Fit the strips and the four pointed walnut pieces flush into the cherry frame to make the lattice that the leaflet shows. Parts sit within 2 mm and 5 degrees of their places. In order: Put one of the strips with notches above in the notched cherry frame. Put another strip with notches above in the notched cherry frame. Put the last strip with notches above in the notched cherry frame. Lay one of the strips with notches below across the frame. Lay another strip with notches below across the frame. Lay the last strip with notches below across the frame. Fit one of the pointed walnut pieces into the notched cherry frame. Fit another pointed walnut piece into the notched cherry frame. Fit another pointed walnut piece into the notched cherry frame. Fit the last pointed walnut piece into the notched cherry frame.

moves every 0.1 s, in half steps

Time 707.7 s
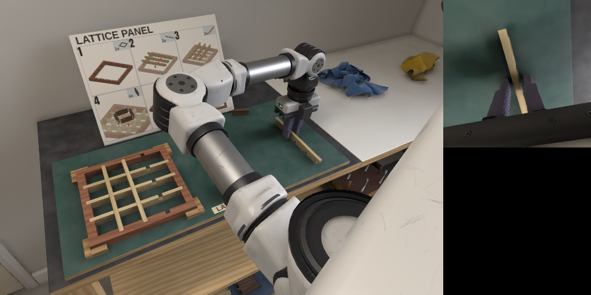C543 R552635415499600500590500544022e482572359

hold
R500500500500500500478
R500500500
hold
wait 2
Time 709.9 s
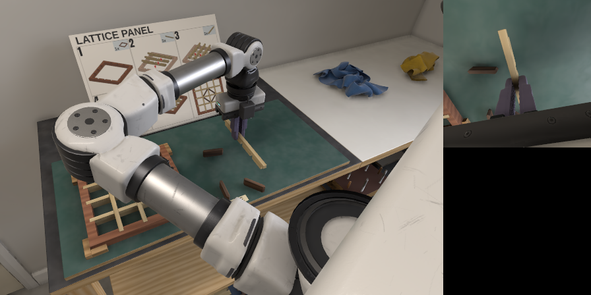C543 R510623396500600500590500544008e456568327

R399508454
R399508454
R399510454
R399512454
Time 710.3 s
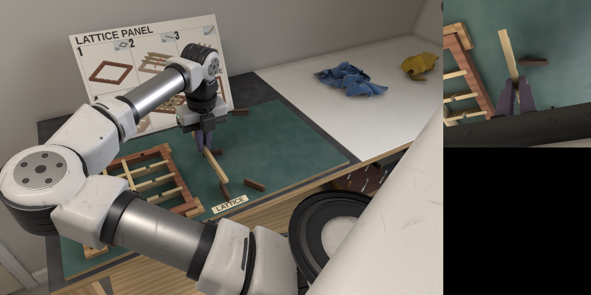C543 R488625386500600500590500544008e448570307

R399512454
R399510454
R404510456
R415510460
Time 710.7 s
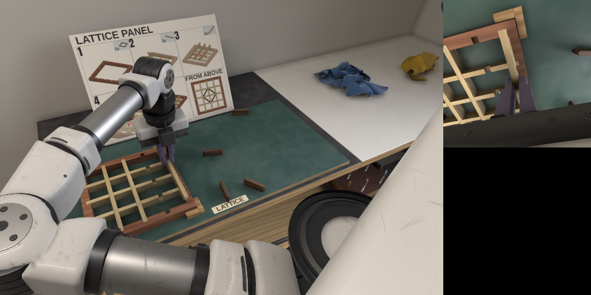C543 R466628377500600500590500544008e445573290

R435508471e497516459
R458504481
R478502491
hold
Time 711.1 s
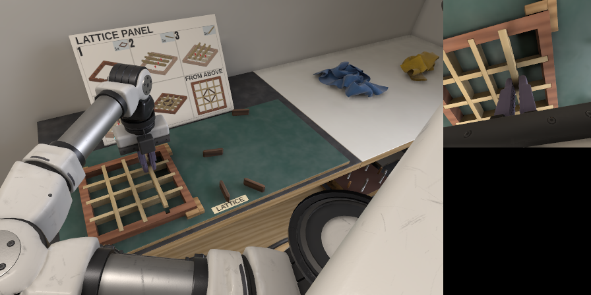C543 R458628373500600500590500544008e444575284

hold
hold
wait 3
R501504499500498500500
R501508499
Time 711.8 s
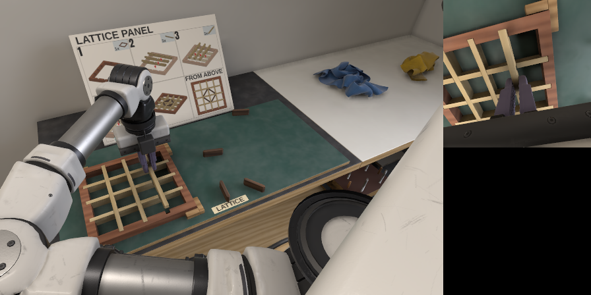C543 R459629373500600500589500545008e444575284

R500510500
R500508500
R500506500
R500506500
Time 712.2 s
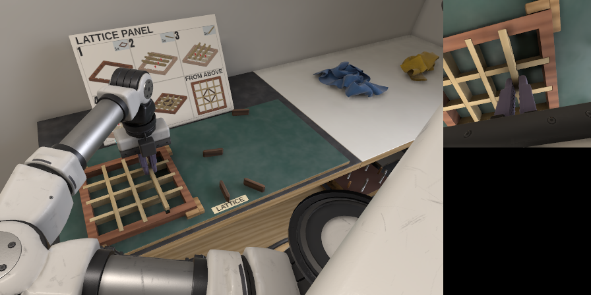C543 R459631373500600500589500545008e444576283

R500510500
R500512500
hold
hold
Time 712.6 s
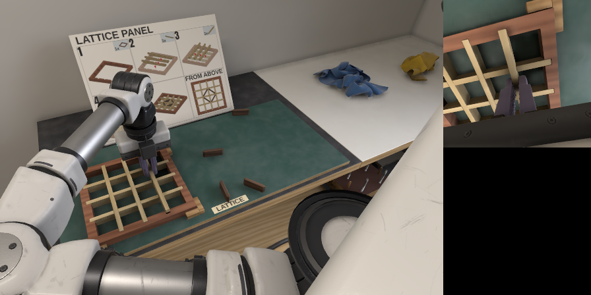C543 R459632373500600500589500545008e444577284

hold
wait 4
R499504499
R499506499
R500508500
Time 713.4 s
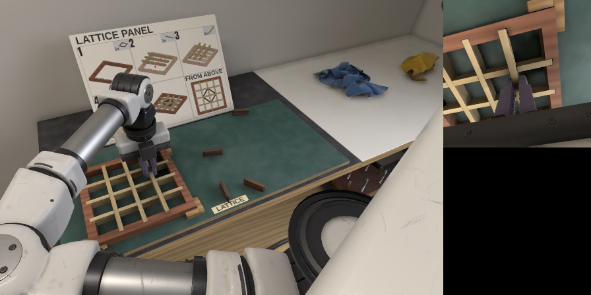C543 R458633373500600500589500545008e444577283

R500510500
R500514500
R500514500
hold
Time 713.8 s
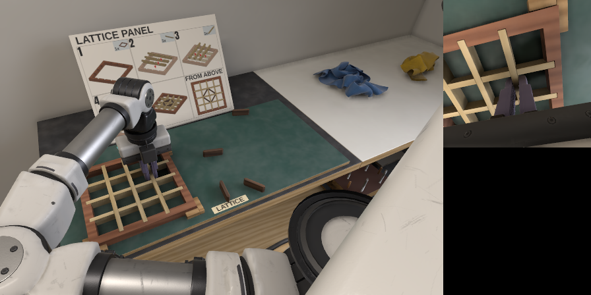C543 R458635373500600500589500545008e444579283

hold
hold
R500504500500500500510
R500504500500500500508
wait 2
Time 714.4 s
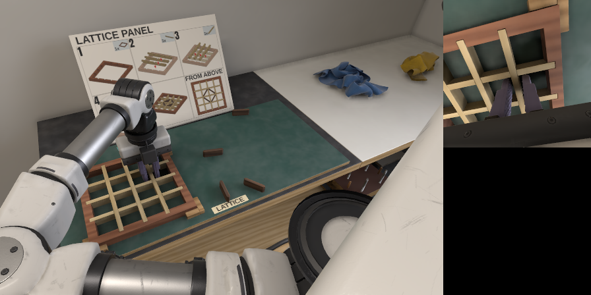C543 R458636373500600500589500545018e444579283

hold
hold
R500488500
R500468500
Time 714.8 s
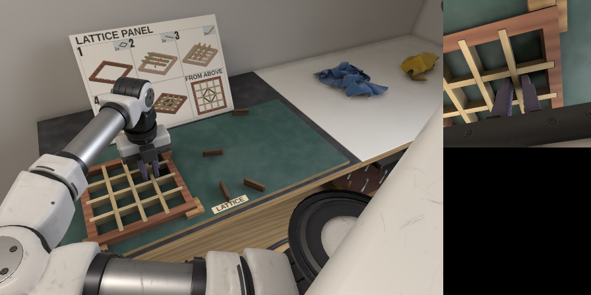C543 R458634373500600500589500545016e444578283

R506460505500496500506
R516464518500490500500
R530470535500482500500
R544474553500474500500
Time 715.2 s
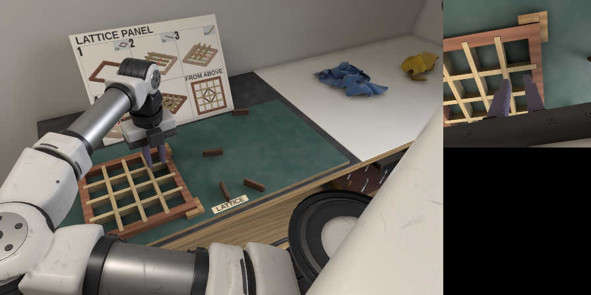C543 R463627378500600500584500554022e445574288

R554478565500468500500
R561484572500464500500
R564490575500462500500
R563494576500460500500
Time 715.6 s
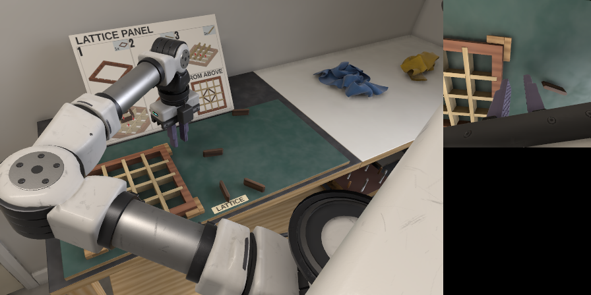C543 R476623394500600500566500575022e448569305

R563498576500460500500
R563500576500462500500
R564504575500462500500
R564506575501462501500e539504582
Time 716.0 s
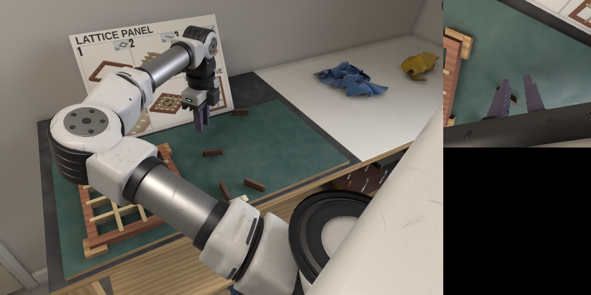C543 R489623408500600499545501589022e455567325

R563508573501462501500
R563508573501460499500
R563508576501460499500
R563510576501462501500
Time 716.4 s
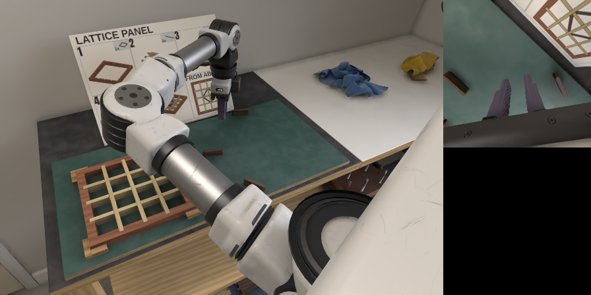C543 R504625427500600500513500599022e466568342

R561510572501464501500
R557510565500466500500
R548508554500472500500
R534504539503480500500
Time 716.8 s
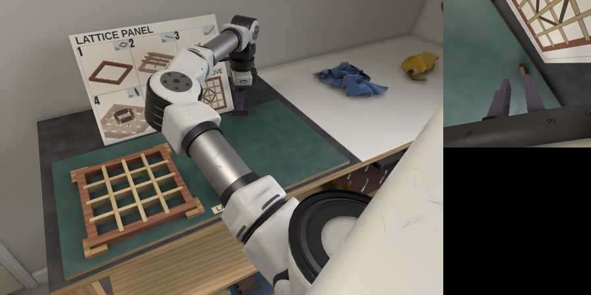C543 R516627440500600500490500599022e479570356

R520502523503488500500
hold
R500500503
hold
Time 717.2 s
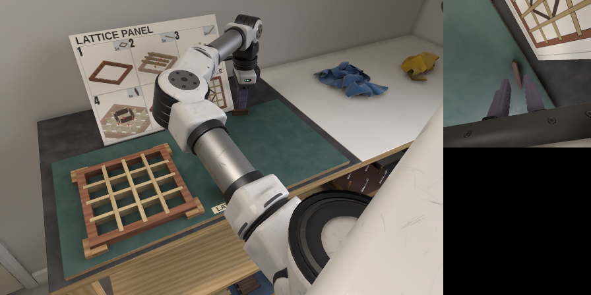C543 R517627442500600500486500599022e482570359

hold
hold
R500518500500498500500
R503534500
R501538501
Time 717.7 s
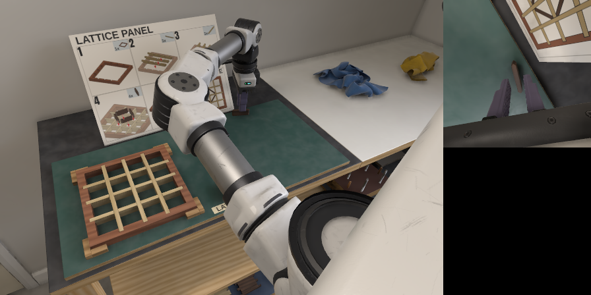C543 R518631442500600501485499599022e482572359

R501530501
R501516499
hold
hold
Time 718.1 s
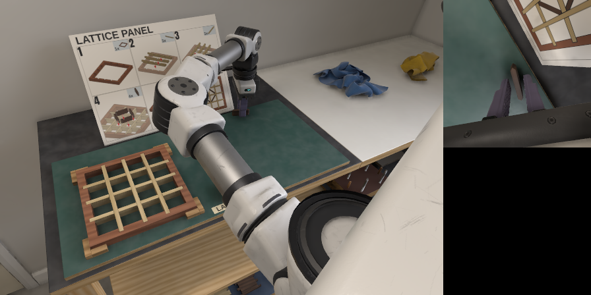C543 R518635442500600501485499599022e482574359

R499500501500500500478
hold
hold
hold
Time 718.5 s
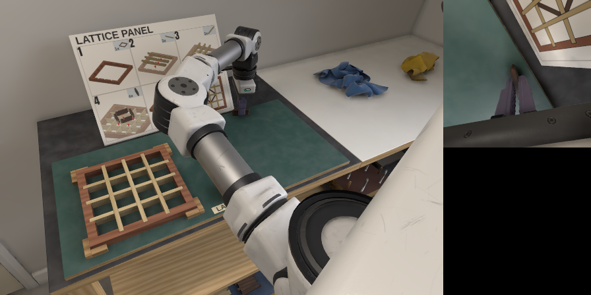C543 R518635442500600501485499599007e482574359

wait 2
R501498499
R501490499
R500478500
R499464501
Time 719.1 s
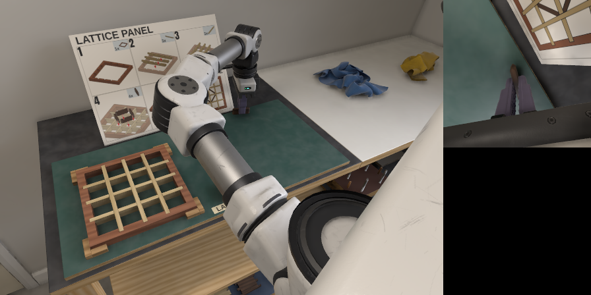C543 R518633442500600501485500599007e482572359

R499458499
R490464488500502500500
R476474473500506500500
R460480455500508500500
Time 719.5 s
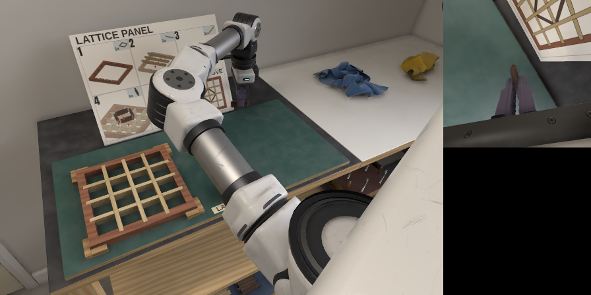C543 R516626440500600501486499599007e479568356

R445484439500510500500
R436488428499514499500
R433492423499514499500
R431498421500514500500
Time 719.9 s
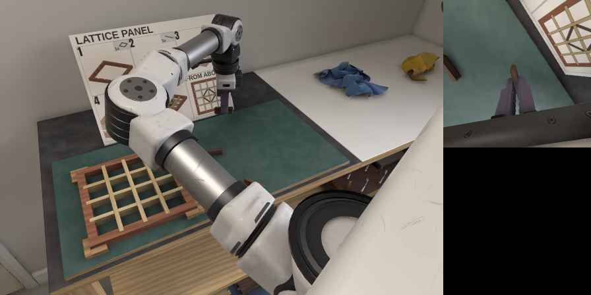C543 R502622425500600501496499600007e466565341

R431502421499514501500e444502419
R431504421497514500500
R431506421499514499500
R431506421500514500500
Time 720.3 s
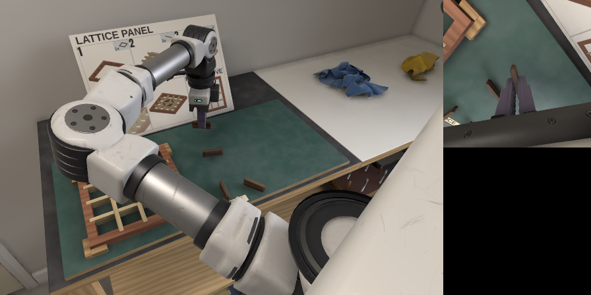C543 R487623407500600501507499600007e454565322

R430508420499514501500
R430510420497514500500
R431512421499514499500
R431512421500514500500
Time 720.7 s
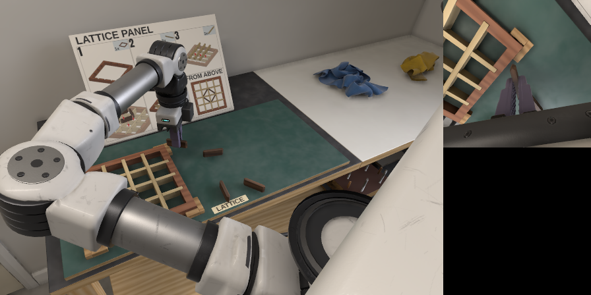C543 R472625390500600500518500598007e448567302

R431510421500514500500e486516411
R434510427500512500500e490518418
R442512433499512501500e495516428
R457508450499510501500e499510448
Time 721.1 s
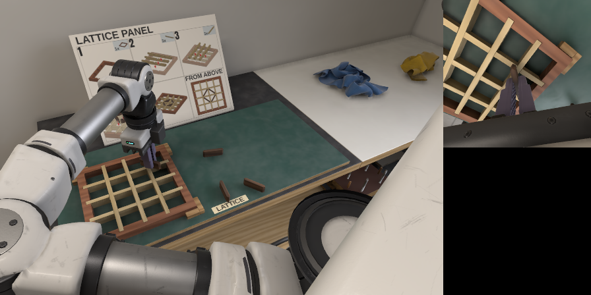C543 R457628374500600501528500596007e445570284

R470506467e501504466
R485502484500502500500
hold
hold
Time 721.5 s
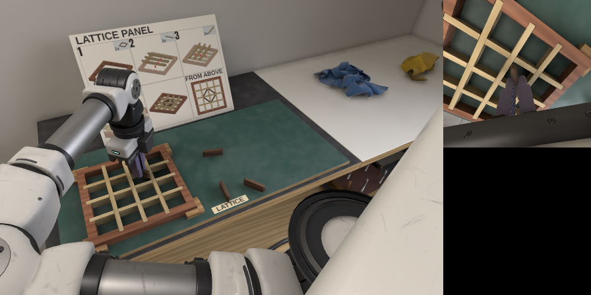C543 R454628369500600500530500595007e446571279

hold
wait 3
R500504500499502499500
R500508500
R500510500
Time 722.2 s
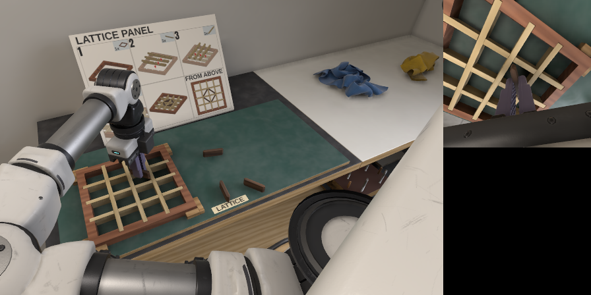C543 R454629369500600500531500595007e445571279

R500510500
R500512500
R500514500
R500516500
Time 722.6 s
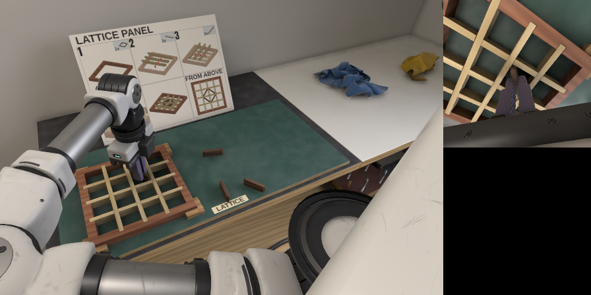C543 R453631369500600500531500595007e445572279

R500516500
R500516500
R500514500
R500508500
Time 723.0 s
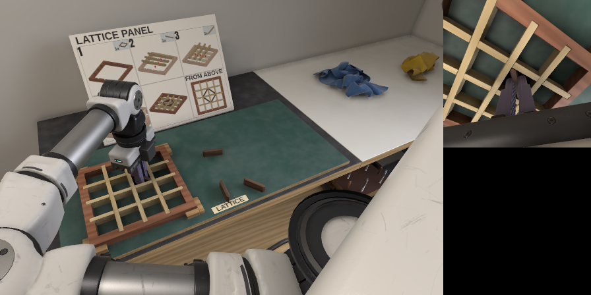C543 R454635369500600500531500595007e445574279

R500504500
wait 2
R500504500500500500510
R500504500500500500507
hold
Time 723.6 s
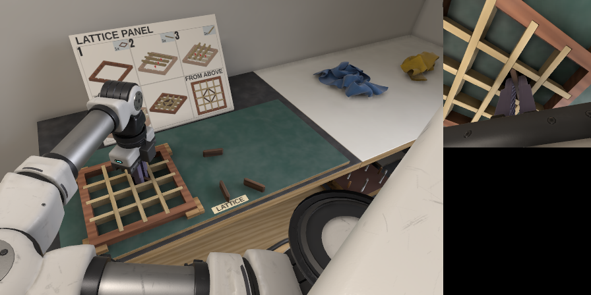C543 R454635369500600500531500595008e445574279

hold
hold
hold
R500488500
R500468500
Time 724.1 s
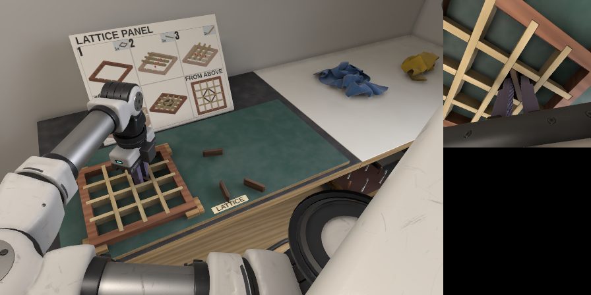C543 R454635369500600500531500595014e445574279

R507458504500498500508
R520462510500492500500
R541470524500486500500
R561476537500480500500
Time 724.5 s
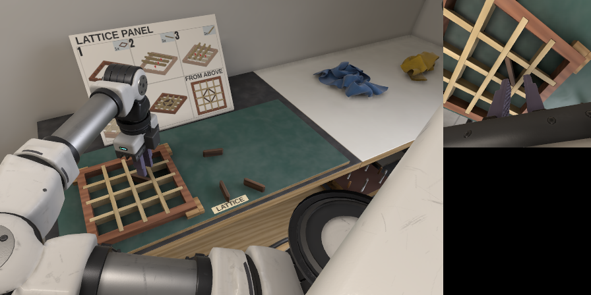C543 R458627372500600500525500597022e446569282

R579482547500474500500
R586492551500470500500
R589500551500468500500
R587506552500468500500e512490576
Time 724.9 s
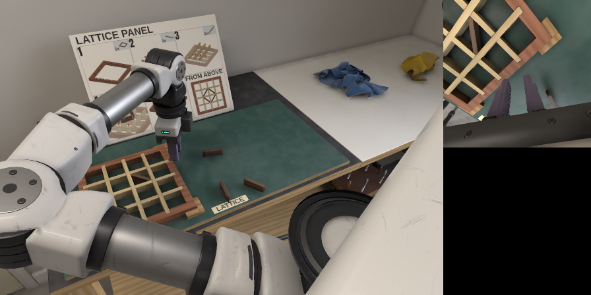C543 R476625382500600500504500600022e448564297

R586510551500470500500e515496579
R582512547500472500500
R567510539501476499500
R548508527501484499500
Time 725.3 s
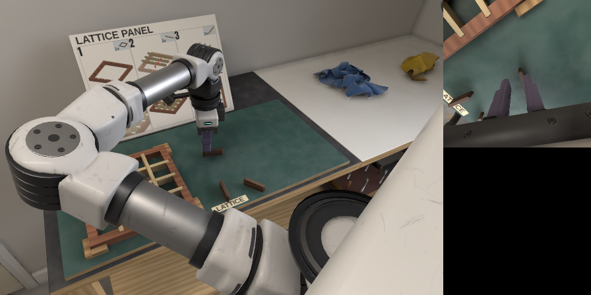C543 R493627392500600500483500599022e451562312

R526504516500490500500
R510502507
R501500501
hold
hold
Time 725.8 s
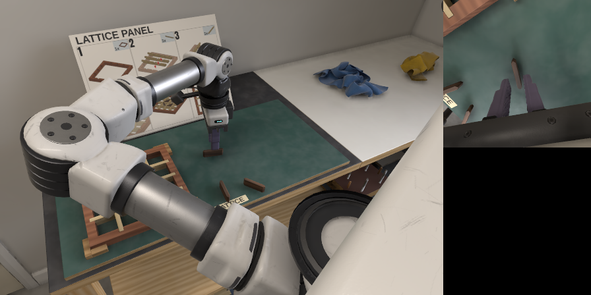C543 R497628394500600500479500598022e453562316

hold
R500518500
R499534499
R499538499
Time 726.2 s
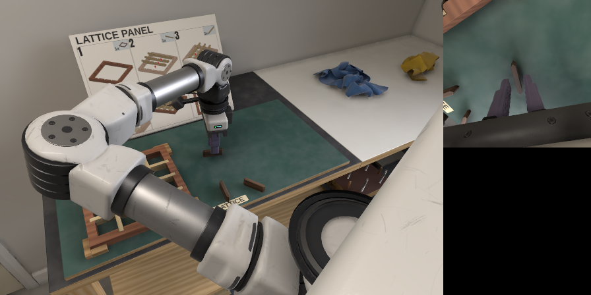C543 R497632394500600500479500598022e452564316

R500530500
R500518500
R500506500
hold
R500500500500500500478
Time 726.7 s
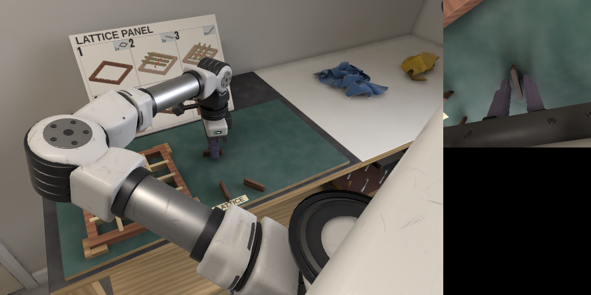C543 R497635394500600500479500598022e452565317

R500500500
hold
hold
hold
hold
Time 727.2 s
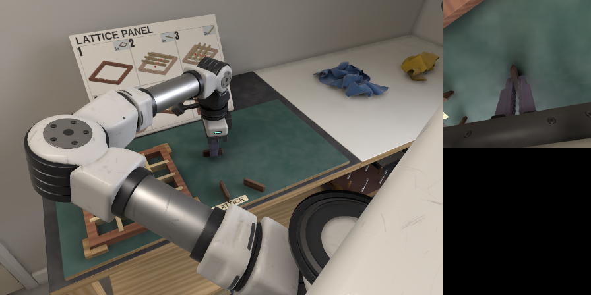C543 R497635394500600500479500598007e452565317

R500498500
R500490500
R500478500
R500464500
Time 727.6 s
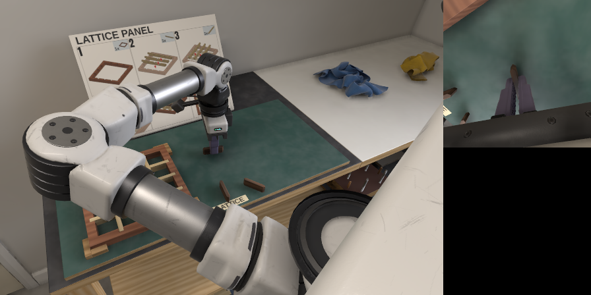C543 R497632394500600500479500598007e452564316

R499458499
R487462488500504500500
R471470476500508500500
R451478458500514500500
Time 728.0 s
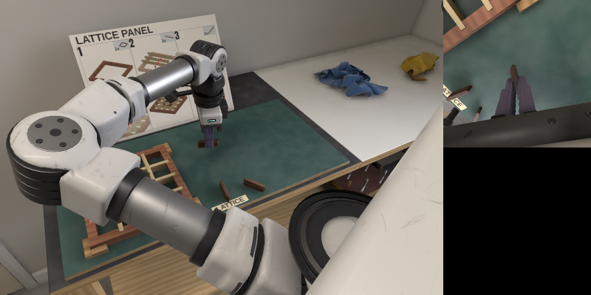C543 R492624391500600500483500599007e452561312

R436484445500520500500e479508425
R426492436500524500500e479516413
R420500430500524500500e483518409
R417506430499524499500
